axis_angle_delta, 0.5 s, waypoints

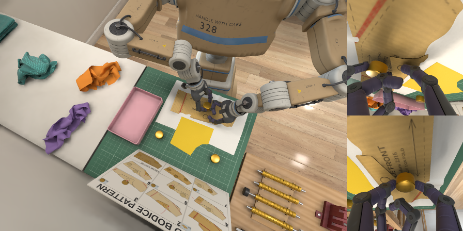R 360 1 811, 12 41 -91, -95 32 1, 28, tips 0 -22 145, 0 23 146. L 409 26 800, 1 -50 -87, 93 33 -18, 0, tips 0 0 146, 0 -11 108. Base. Camera 682 -25 1522, -31 -15 -94, -25 97 -7

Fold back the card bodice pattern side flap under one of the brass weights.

right position: 3.6 -1.3 -0.1; rotation: -0.04 -0.08 1.00 11.6; gripper: 1.4; thumb: 0.0 2.0 -0.8; index: 0.0 -2.9 -1.3
left position: 0.0 0.5 0.4; rotation: 0.98 -0.14 -0.15 0.5; thumb: 0.0 0.0 0.0; index: 0.0 0.0 0.0
base: 0.0 0.0 0.0
